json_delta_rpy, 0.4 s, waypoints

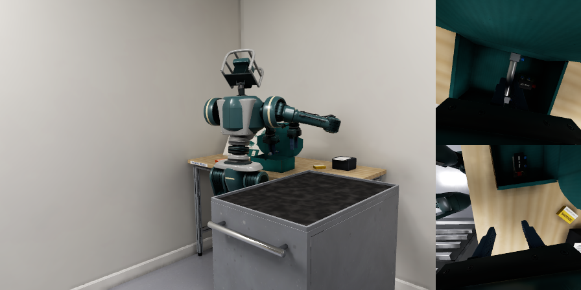R 322 -204 178, 2 1 -100, 100 1 2, 55. L 410 -4 117, 21 -1 -98, -9 -100 -1, 14. Base. Camera -1762 -1129 533, 80 59 -14, 59 -81 -3

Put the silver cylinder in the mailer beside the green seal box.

{"right": {"position": {"x": 0.1, "y": -0.1, "z": 0.0}}, "left": {"position": {"x": 0.9, "y": -1.5, "z": -67.9}, "rotation": {"roll": 0.0, "pitch": -0.1, "yaw": 0.0}, "grip": 0.07}}
